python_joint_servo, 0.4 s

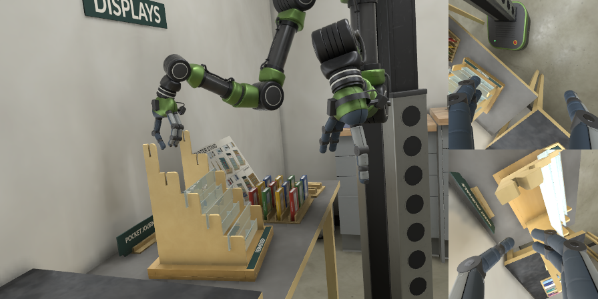R joints -18 21 97 -21 -93 -114, 607 -48 344, 5 31 -95, -67 71 20, 27, tips 0 -23 145, 12 21 146, -12 21 147. L joints 49 -6 129 -16 -103 -145, 282 463 325, 0 -26 -97, 0 97 -26, 126, tips 0 75 145, 12 -74 147, -12 -74 147. Torso joints 781. Base. Camera 665 1210 504, -18 -97 -16, -97 20 -11
right.servo_j([-0.317, 0.362, 1.689, -0.364, -1.623, -1.997])
right.gripper.move(0.027)
right.move_thumb(0.000, -0.023, 0.145)
right.move_index(0.012, 0.021, 0.146)
right.move_middle(-0.012, 0.021, 0.147)
left.servo_j([0.860, -0.110, 2.253, -0.285, -1.796, -2.538])
left.gripper.move(0.126)
left.move_thumb(0.000, 0.075, 0.145)
left.move_index(0.012, -0.074, 0.147)
left.move_middle(-0.012, -0.074, 0.147)
torso.move(0.781)
base.move(0.000, 0.000, 0.000)

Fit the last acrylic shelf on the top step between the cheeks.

right.servo_j([-0.045, 0.314, 1.706, -0.254, -1.585, -1.821])
right.move_middle(-0.012, 0.022, 0.147)
